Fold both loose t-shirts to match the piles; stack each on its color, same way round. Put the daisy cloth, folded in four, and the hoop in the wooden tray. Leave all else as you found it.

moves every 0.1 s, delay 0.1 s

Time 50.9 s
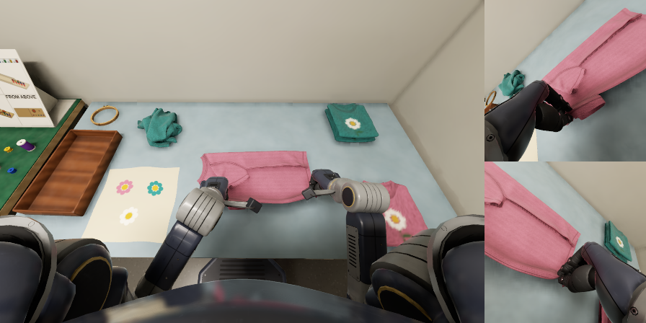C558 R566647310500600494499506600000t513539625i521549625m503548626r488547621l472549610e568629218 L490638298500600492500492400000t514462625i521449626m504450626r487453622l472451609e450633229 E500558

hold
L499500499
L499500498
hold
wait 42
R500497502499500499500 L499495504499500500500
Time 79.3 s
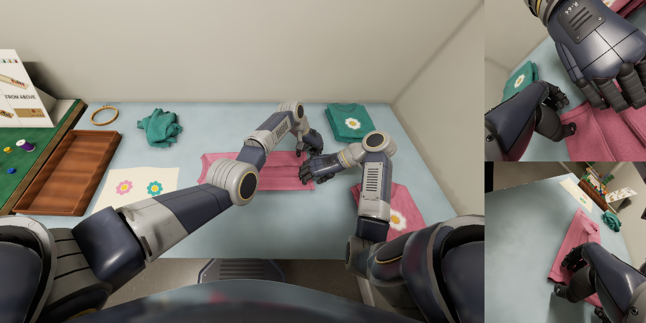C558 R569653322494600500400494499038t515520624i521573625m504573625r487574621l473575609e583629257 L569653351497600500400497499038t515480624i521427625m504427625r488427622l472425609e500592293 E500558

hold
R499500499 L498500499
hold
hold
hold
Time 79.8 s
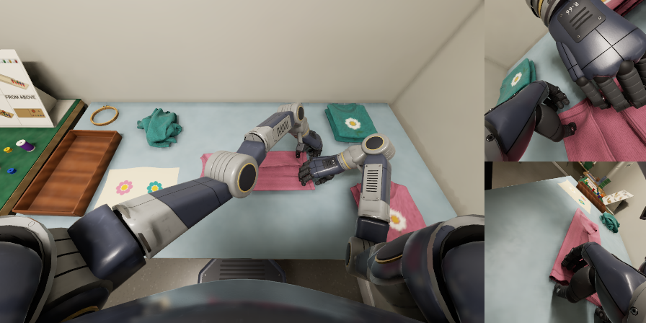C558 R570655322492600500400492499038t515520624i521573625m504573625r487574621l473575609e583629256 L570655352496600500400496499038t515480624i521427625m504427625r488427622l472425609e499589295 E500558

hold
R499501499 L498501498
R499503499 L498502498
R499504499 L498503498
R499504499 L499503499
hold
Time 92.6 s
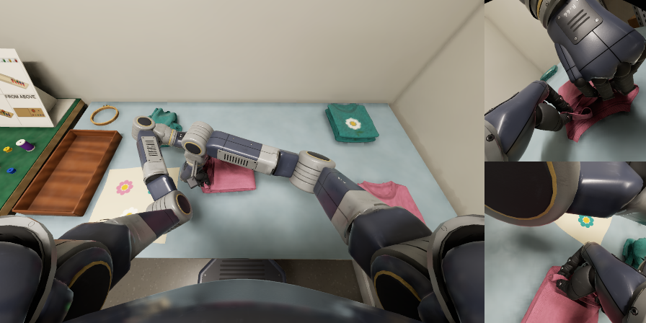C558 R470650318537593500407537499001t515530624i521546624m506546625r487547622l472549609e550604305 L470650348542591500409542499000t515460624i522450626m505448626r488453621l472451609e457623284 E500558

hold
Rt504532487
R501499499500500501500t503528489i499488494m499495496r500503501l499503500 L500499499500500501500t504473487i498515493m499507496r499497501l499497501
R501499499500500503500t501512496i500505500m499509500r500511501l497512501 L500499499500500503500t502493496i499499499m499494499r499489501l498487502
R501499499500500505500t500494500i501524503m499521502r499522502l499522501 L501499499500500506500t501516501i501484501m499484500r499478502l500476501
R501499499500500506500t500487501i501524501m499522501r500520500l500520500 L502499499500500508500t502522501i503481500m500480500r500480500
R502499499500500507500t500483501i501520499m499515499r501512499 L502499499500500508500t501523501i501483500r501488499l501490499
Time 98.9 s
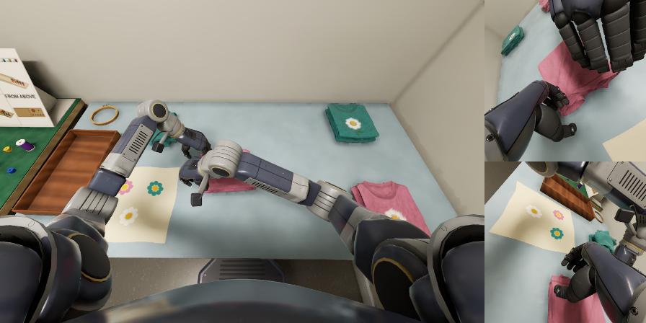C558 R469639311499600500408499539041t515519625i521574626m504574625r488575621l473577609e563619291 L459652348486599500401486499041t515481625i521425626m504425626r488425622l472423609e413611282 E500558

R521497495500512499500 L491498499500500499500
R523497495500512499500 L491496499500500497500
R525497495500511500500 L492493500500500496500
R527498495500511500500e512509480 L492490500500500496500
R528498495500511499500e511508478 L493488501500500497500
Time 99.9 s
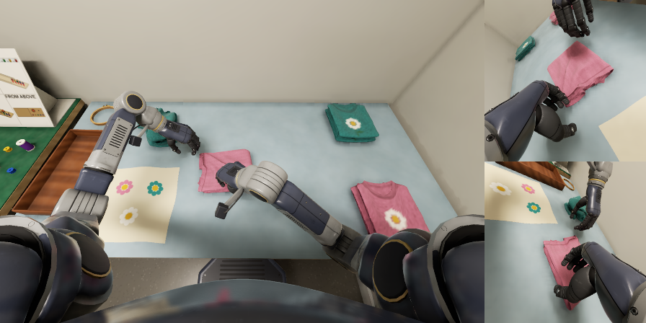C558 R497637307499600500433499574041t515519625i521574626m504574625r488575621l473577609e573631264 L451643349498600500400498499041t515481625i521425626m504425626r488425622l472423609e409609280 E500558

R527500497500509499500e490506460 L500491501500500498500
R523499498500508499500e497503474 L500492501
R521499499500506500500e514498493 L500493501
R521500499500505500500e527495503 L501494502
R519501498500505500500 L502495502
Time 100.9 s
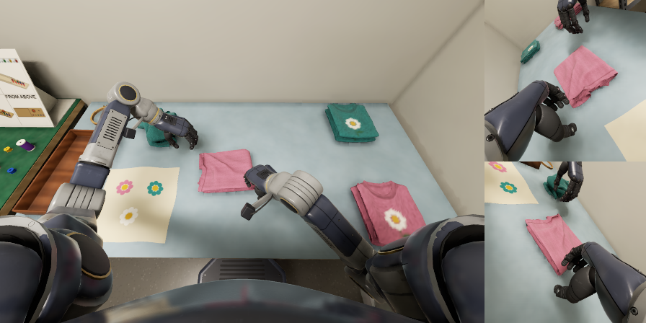C558 R516637306500600500449500586041t515519625i521574626m504574625r488575621l473577609e584630250 L450637351500600500400500499041t515481625i521425626m504425626r488425622l472423609e408606283 E500558

hold
L501499499e493493500
Le486485500
Le484481500
Le484480501
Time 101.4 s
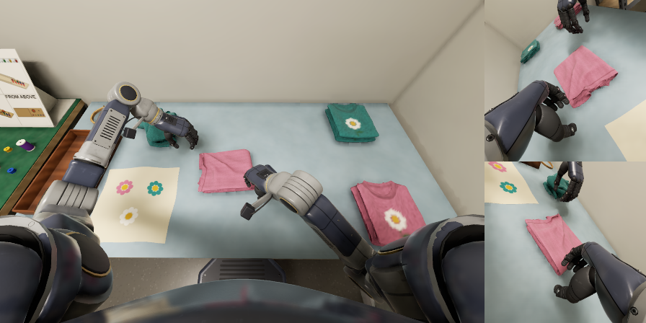C558 R516637306500600500449500586041t515519625i521574626m504574625r488575621l473577609e584630250 L451637351500600500400500499041t515481625i521425626m504425626r488425622l472423609e406603283 E500558

Le485479501
Rt500501500l500499500 Le486478502
R499500499500501500500t500495500i500506500m500506500r500506500l500506500 Lt500505500i500494500m500494500r500494500l500494500e491484502
R497500499500502500500 L501499499500501500500
R495499500500504501500 L502499499500502500500
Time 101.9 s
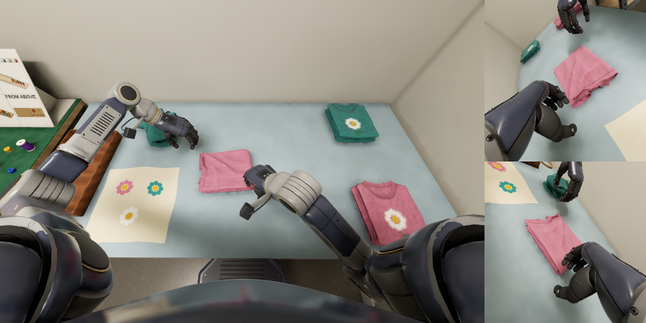C558 R515637306500600500450500587046t515517625i521578626m504578625r488578621l473580610e583630250 L450637351500600500400500499046t515484625i521422626m504422626r488422622l472419610e398593283 E500558

R494499500500505501500 L502500499499502500500t500502500
R493500500501506500500 L502500500499502499500
R491500501501507500500 L503499500499503499500
R489500501501509501500 L504499500500503500500
R488500500501510501500 L504499500500503500500
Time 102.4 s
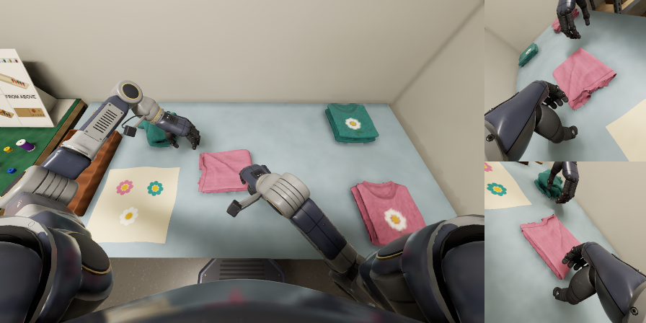C558 R511637307499600501460499592051t515514625i521580626m504580625r488580621l473583609e575633248 L452637351501600498400501504052t515486625i521420626m504419626r488420622l472417609e399592285 E500558

R487500501501511501500 L503500500499504500500
R486500501501511502500 L504500500499505499500
R486500501501512502500 L505499501499505499500
R486500502501512501500 L505499500499504500500
R485500502501513501500e464494482 L505500500499504500500
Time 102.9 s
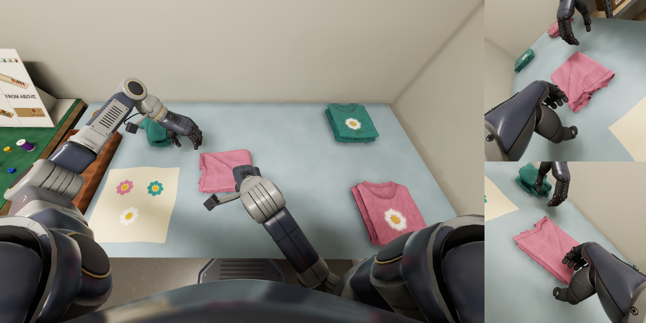C558 R503637308497600502481497598051t515514625i521580626m504580625r488580621l473583609e555634237 L454637352502600497401502512052t515486625i521420626m504419626r488420622l472417609e402591288 E500558

R485500502501513501500 L505501500499504499500
R486500502501513501500 L506500500498505499500
R486500502502512502500 L506500500498505500500
R487500502502512502500 L506500500499505500500
R487500502501513502500 L506501499499505499500
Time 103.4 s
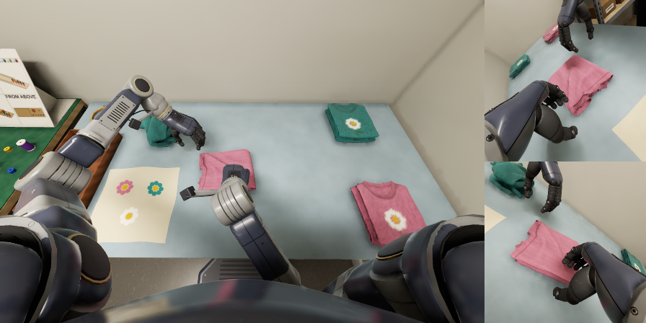C558 R495638310495600505505495600051t515514625i521580626m504580625r488580621l473583609e539630229 L456638352502600494402503521052t515486625i521420626m504419626r488420622l472417609e405590293 E500558

R486500502501513501500 L505501499499504499500
R486500502501513501500 L505501500499504500500
R487501502501513502500 L505501500499505500500
R488501502501512502500e482491501 L506501499499505499500
R488500503501512501500e482491502 L506501499499505499500
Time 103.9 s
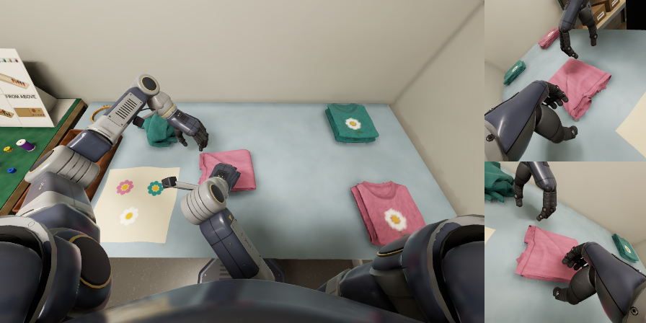C558 R487638312494600508530494595051t515514625i521580626m504580625r488580621l473583609e526625226 L459639352503600491404505529052t515486625i521420626m504419626r488420622l472417609e408590296 E500558

R488500503501513501500 L506501500499505500500
R488501502501513501500 L506501500499504500500
R488501502501513501500 L506502499499504499500
R488502502502512501500 L506502499499505499500
R488505502502512500500 L506502499498505500500
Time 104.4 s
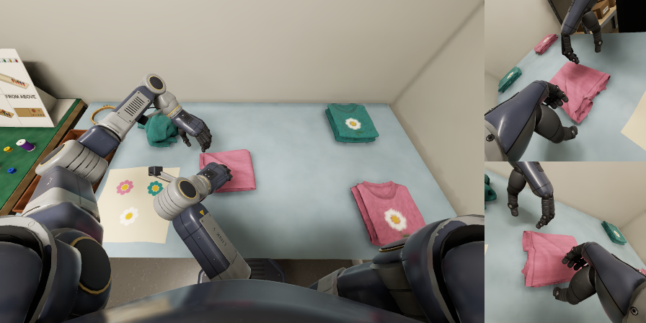C558 R480639314495599511552493585051t515514625i521580626m504580625r488580621l473583609e516619227 L462640352504599489407508537052t515486625i521420626m504419626r488420622l472417609e412589300 E500558

R489507503501513499500 L506502499499504500500
R490508503501512499500 L506504499499504499500
R490509502501511499500 L505506498499504499500
R491509502501511499500 L506507498499504499500e508499505
R493509502501510500500 L505508498500503499500e506500504
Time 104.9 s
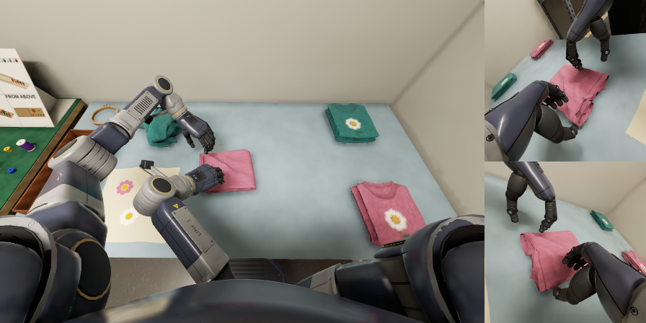C558 R474643315500599514569490571051t515514625i521580626m504580625r488580621l473583609e507613230 L464643352504599486411510544052t515486625i521420626m504419626r488420622l472417609e417589303 E500558

R494509502501508500500 L505509498500502499500e506502503
R495508501501507500500 L504508498500502499500
R495506501500506500500 L503507498500502500500
R496504501500505500500 L503505498500502500500
R498504501500504499500 L503504498
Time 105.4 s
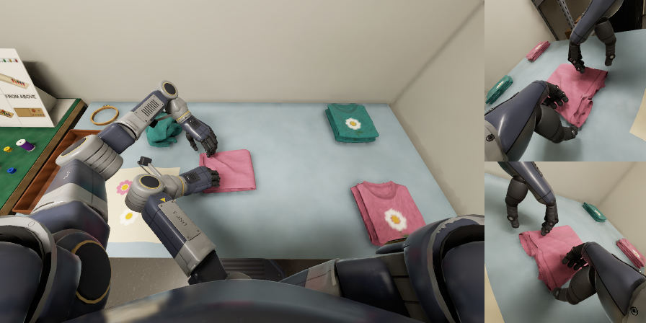C558 R471647317503599515579489560051t515514625i521580626m504580625r488580621l473583609e502608235 L466647352505599485413512548052t515486625i521420626m504419626r488420622l472417609e420590304 E500558

R499503500500503500500 L502502499500501500500
L502501499
hold
hold
hold
R501502499 L501502499
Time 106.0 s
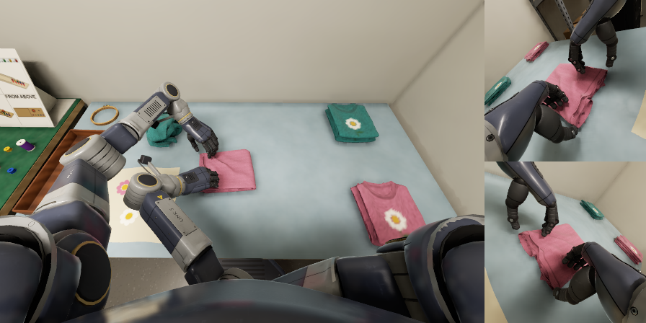C558 R470648317504599515581488557051t515514625i521580626m504580625r488580621l473583609e501607237 L467649352505599485414512549052t515486625i521420626m504419626r488420622l472417609e421590304 E500558

R501505500 L501505498
R501507501 L501507498
R501508501 L501507498
R501507501 L501506498
R501506500 L501505499500500500500
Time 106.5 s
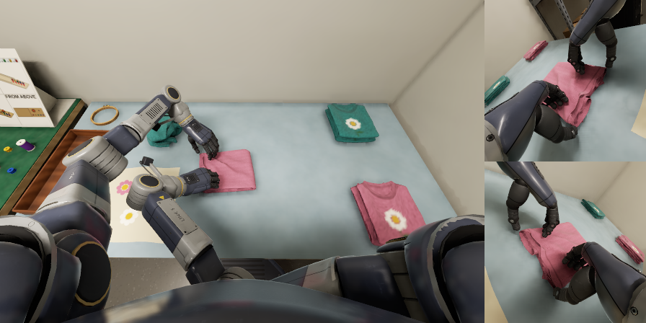C558 R470651318504599515581488558051t515514625i521580626m504580625r488580621l473583609e501608237 L467652351505599485414512549052t515486625i521420626m504419626r488420622l472417609e422592304 E500558

R501503500 L501503499
hold
hold
hold
R501501499 L501501499
R501503499 L501503499
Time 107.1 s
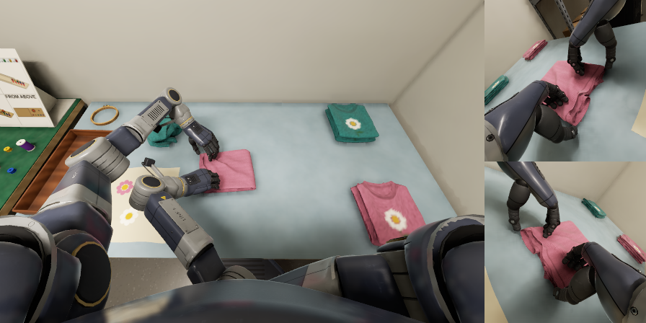C558 R470653318504599515581488558051t515514625i521580626m504580625r488580621l473583609e501608238 L467653351505599485414512549052t515486625i521420626m504419626r488420622l472417609e422592304 E500558

R501505499 L501505499
R501506499 L501506499
R501505499 L501505499
R501504499 L501504499
R501503499
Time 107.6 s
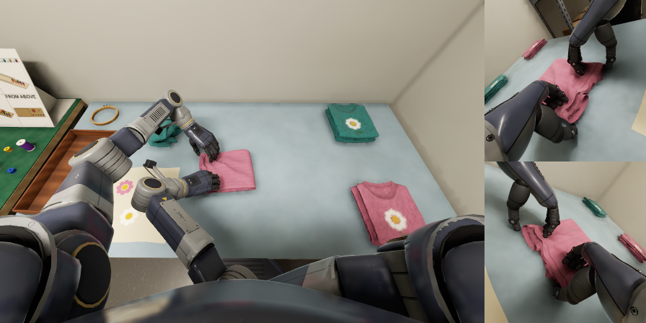C558 R470656318504599515581488557051t515514625i521580626m504580625r488580621l473583609e502608238 L467656351505599485414512549052t515486625i521420626m504420625r488419622l472417609e423593305 E500558

R501502499500500500500
hold
Rt500499500 Lr500499500
Rt500506500i500496500m500496501r500496500l500497500 Lt500496500i500504500m500504500r500504500l500503500
R502503500i500495500r500495500l500496500 L502503498t500495500i500505500m500505500r500505500l500504500
R503503501i500495500m500495500l500496500 L503503497i500505500m500505500r500505500l500504500
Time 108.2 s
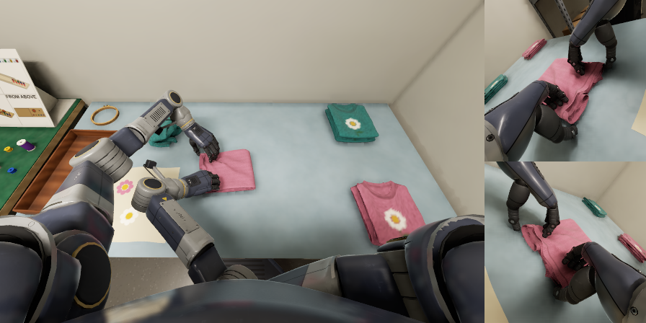C558 R470656319504599515581488557048t515516625i521578626m504579625r488579621l473581609e502608239 L467656352505599485414512549049t515486625i521421626m504421625r488421622l472419609e424593305 E500558

R503503501t500505500i500494500m500494500r500495500l500496500 L503503497t500495500i500506500m500505500r500505500l500504500
R503503501t500505500i500494500m500495500r500495500l500496500 L502503498t500495500i500506500m500505501r500505500l500504500
R503503501t500505500i500494500m500495500r500496500l500496500 L502503498i500507500r500505500l500504500
R503503501t500505499i500494499m500495500r500496500l500496500 L503503497t500495499i500507499m500505500r500506500l500504500
R503503500t500506499i500493499m500496500r500496500l500496500 Lt500495500i500507499m500505500r500506500l500504500
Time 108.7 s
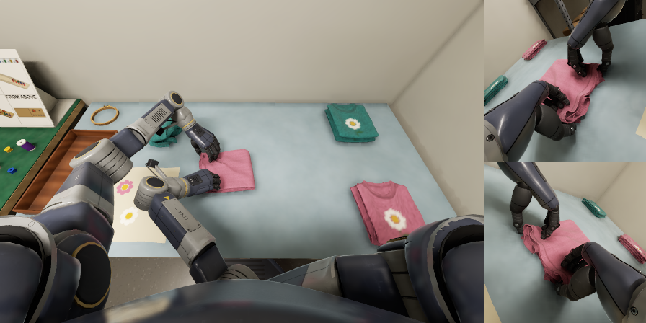C558 R471656320504599516581487557033t515524625i521570626m504572625r488572621l472574609e502609239 L468656351506599485414513549035t515479625i521429626m504428625r488428622l472426609e423594305 E500558

R503503500t500505500i500494500m500496501r500496500l500495500 L502503498i500507499m500504500r500506500l500505500
R502503501m500496501r500496500l500495500 L502503498t500496500i500505500m500504501r500506500l500505500
R502503501t500503500i500495500m500496501r500496500l500495500 L502503498t500495500i500505500m500504501r500506500l500506500
R502503500t500504500i500494500m500496501r500496500l500495500 L502504498t500495500i500505500m500504501r500506499l501506500
R503504500t500505500i500494500m500496501r500496500l500495500 L502504498t500495500i500506500m500504501r500507499l501506500
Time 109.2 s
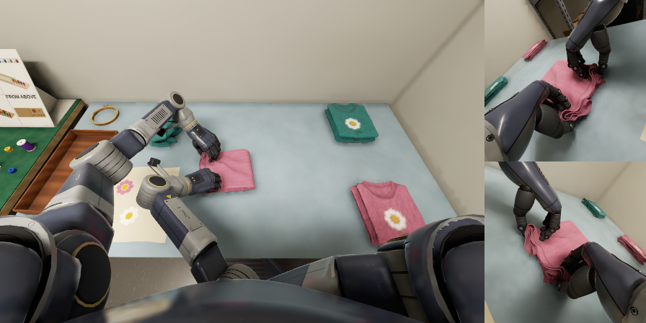C558 R473656321504599516581487557020t515530625i521563626m504566625r488566621l472567609e502609239 L470656350506599485414513549022t515473625i521437626m504435625r487436622l472434610e423594304 E500558

R503504501t500505500i500494500m500496501r500496500l500494500 L502504498t499495500i500506500m500504501l500506500
Rt500505499i500493499m500495500r500496500l500494500 L501505498t499494500i500506500m500504501r500505500l500506500
R502504500t500506499i500493499m500495500r500496500l500494500 L501505498t499494499i500507499m500504500r500505500l500506500
R503505501i500493499m500496500r500496500l500494500 L501505498t499493499i500507499m500499500r500505500l500506500
R503505501t500504500i500493499m500496500r500496500l500494500 L502505497t499493499i500507499r500506500l500506500
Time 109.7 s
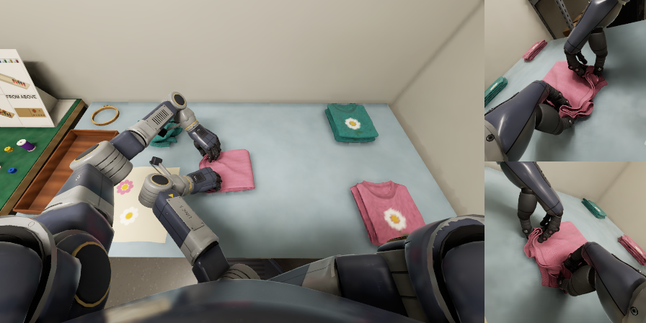C558 R474656322504599516581487557007t515535624i521555626m504559625r488559621l472557610e502610240 L471656349506599485414513550009t516467625i522444626m504441625r487443622l472444610e423595304 E500558

R503505500t500505500i500493499m500502501r500496501l501494500 Lr500506500l500506500
R502505500t500501499i500494498r500496501l501494500 L501505498t500493498i499505498m500500501r500504499l500500499
Rt501515495i499492497m500498500r500492500l501498500e503504502 Lt501480493i498511496m500503500r501504498l501499499
Rt503528489i498486494m500494498 Lt503469486i498517492m500506498r501506498e500498501
Rt504536483i497481491m500492497r500495498 Lt503467484i498519491m500506497r501505498
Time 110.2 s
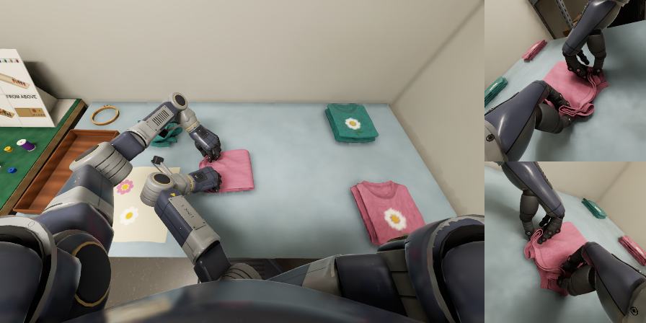C558 R475656322504599516581487557004t515535625i521551626m504556624r488553622l473550610e503610240 L472656349506599485414513550003t516463624i521447626m504442624r487448622l473448609e423595304 E500558

Rr501495498
Lm500506498r501503499
Rr500497499
Rm501494498l500499500 Ll500501500
hold
Lt502468485
Rr501498499
Lm500506498
R501502499 L499502499
R501498499 L499499499t502468484i496520491
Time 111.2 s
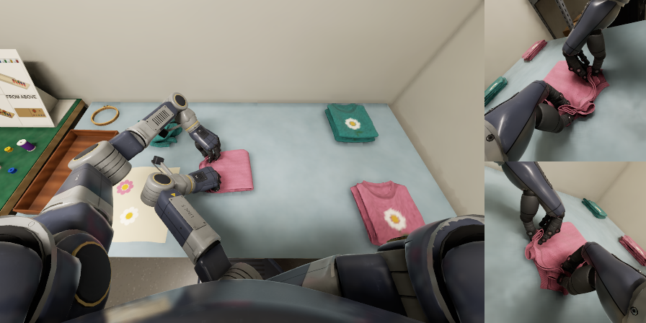C558 R475656322504599516581488557001t516537624i523552626m504554623r488549621l473550610e503611240 L472656349506599485414512550002t517462624i523447626m504443624r488451621l473448609e422594304 E500558

R502492498 L501493499m501507497
R503486498 L502486499r500502499
R504483497 L504483498
R505483497 L505482498
R506483498 L506483498l500501500
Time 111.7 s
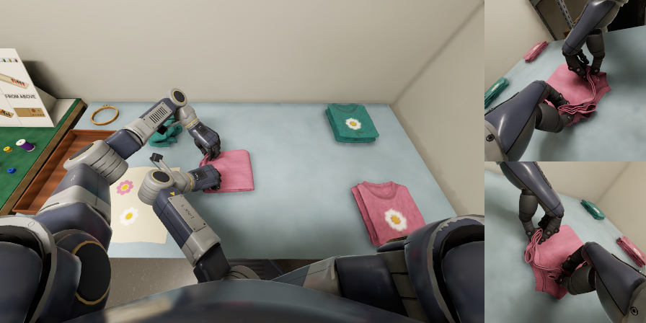C558 R476651321504599515581488558001t516537624i523552626m504554624r488547620l473550610e503610237 L473651348505599485414512549001t516461624i522446626m505444624r488453620l473448609e421593303 E500558

R507484498 L507484499
R508484498 L509484499
R510485498 L510484498
R509487498 L509487498e500493504
R507491498 L507491499
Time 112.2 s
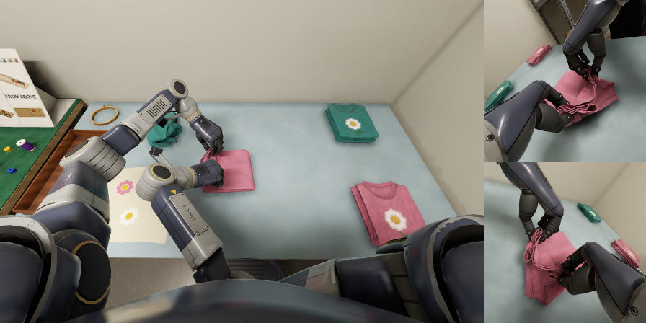C558 R479642321504599515581488557001t516537624i523552626m504554624r488547620l473550610e503609235 L476642348505599485414512549001t516461624i522446626m505444624r488453620l473449609e420591304 E500558

R504495498 L504495499
hold
hold
hold
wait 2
R500502500 L500502499
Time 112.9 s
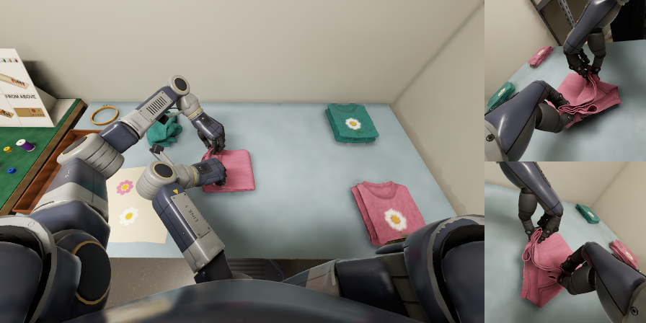C558 R481640320504599515581488557001t516537624i523552626m504554624r488547620l473550610e503609234 L478640348505599485414512549001t516461624i522446626m505444624r488453620l473449609e420589305 E500558

R499505500 L497505499
R497508500 L495508500
R496511500 L494511500
R497512500 L494512499
R498513500 L494513499
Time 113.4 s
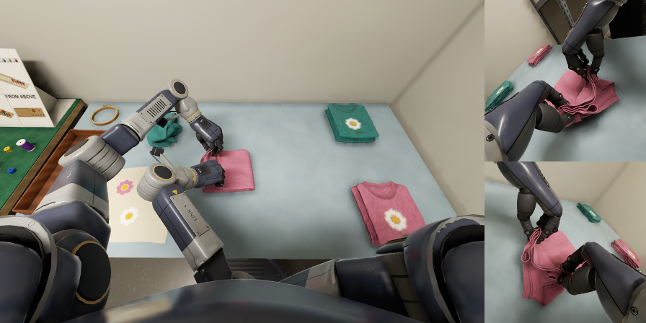C558 R479644321504599515581488557001t516537624i523552626m504554624r488547620l473550610e503610235 L476644348505599485414512549001t516461624i522446626m505444624r488453620l473449609e420591304 E500558

R498513500e503504505 L495513499
R499512500 L496513499
R499512500 L497513499
R499512500 L498513499
R500510499 L499510499
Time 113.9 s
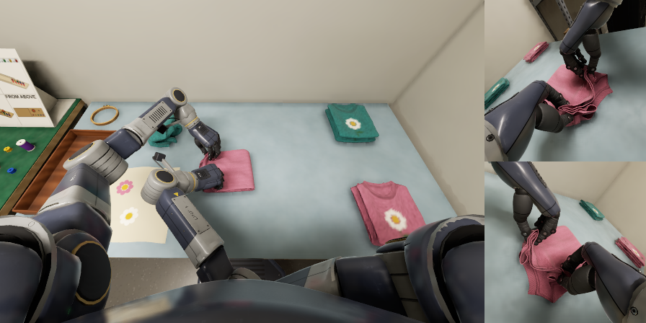C558 R478651321504599515581488557001t516537624i523552626m504554624r488547620l473550610e504611237 L473652348505599485414512549001t516461624i522446626m505444624r488453620l473449609e421593303 E500558

R501507499 L500507499
hold
R501501499 L501501499
hold
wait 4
R500500499t503529487i497484493m500497498r499503501l499503500
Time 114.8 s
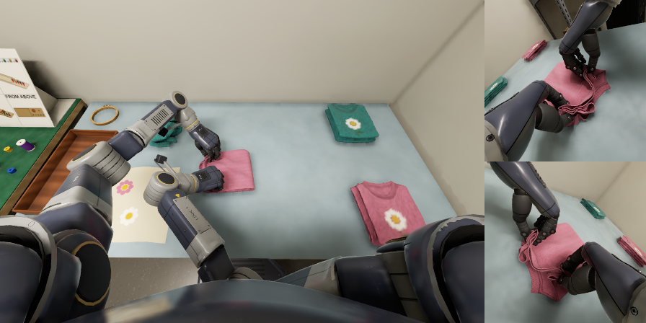C558 R478654321504599515581488557001t516537624i523552626m504554624r488547620l473550610e505612237 L472654348505599485414512549001t516461624i522446626m505444624r488453620l473449609e422594303 E500558

Rt500508496i498503500m500509501r499512502l496513502
R500499499t499484500i498520500m500519501r499529502l498528501
R499498499t499474501i497525500m500522501r500530501l501529499
R498498498t500472501i498521499m500518501
R498499498t500486500i498513499m500509500l502508498
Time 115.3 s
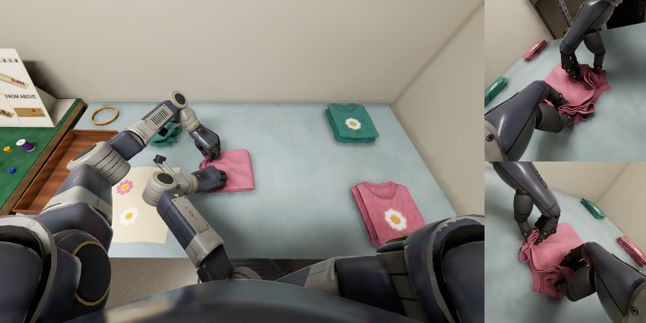C558 R477653321504599515581488557040t515520625i523573626m504576625r487577622l471579610e504611237 L472654348505599485414512549001t516461624i522446626m505444624r488453620l473449609e422594303 E500558

R498499498t500496500
R498498498
R498498498t500501500
R498499498
R498499498
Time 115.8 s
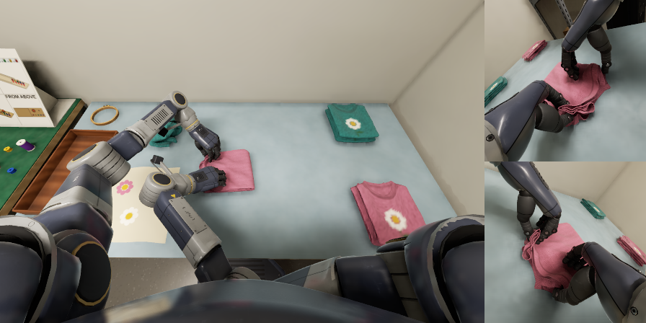C558 R475653320504599515581488557055t515512625i521582625m504581625r488581622l472584609e504611237 L472654348505599485414512549001t516461624i522446626m505444624r488453620l473449609e422594303 E500558

R498498498
R498498498
R498499498
R499499498
R499498498
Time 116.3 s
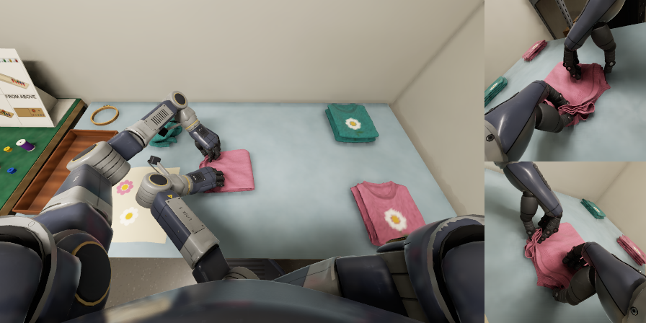C558 R474653320504599515581488557055t515512625i521582625m504581625r488581622l472584609e503610237 L472654348505599485414512549001t516461624i522446626m505444624r488453620l473449609e422594303 E500558

R498498498
hold
R499499499
hold
hold
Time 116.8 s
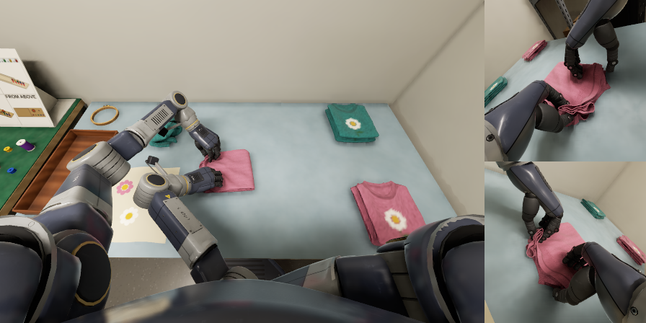C558 R473652319504599515581488558055t515512625i521582625m504581625r488581622l472584609e502609238 L472654348505599485414512549001t516461624i522446626m505444624r488453620l473449609e422594303 E500558

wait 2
R501501499
R501503500
R502505501
R502505501
R501506500
